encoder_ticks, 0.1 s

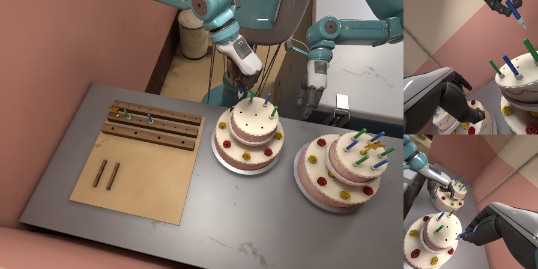R joints 94 19 -78 81 85 -64 5, 536 17 342, 1 2 -100, 54 84 2, 0, tips 15 38 125, 16 57 126, 7 44 65. L joints 48 53 -64 132 1 -79 82, 494 209 235, 47 -2 -88, -88 -14 -46, 38, tips 15 -11 124, 15 -83 126, 6 -44 74. Torso joints 408. Base. Camera 948 3 842, -44 -10 -89, -22 98 0
3119,2260,1159,2965,3021,1323,2107,0,15,38,125,16,57,126,7,44,65,2595,2655,1322,3546,2054,1146,2977,38,15,-11,124,15,-83,126,6,-44,74,408,0,0,2048

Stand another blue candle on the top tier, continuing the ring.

3081,2244,1146,2963,2988,1358,2108,0,16,47,122,17,49,123,7,44,65,2595,2655,1322,3546,2054,1147,2976,38,15,-10,124,15,-83,126,6,-44,74,408,0,0,2048
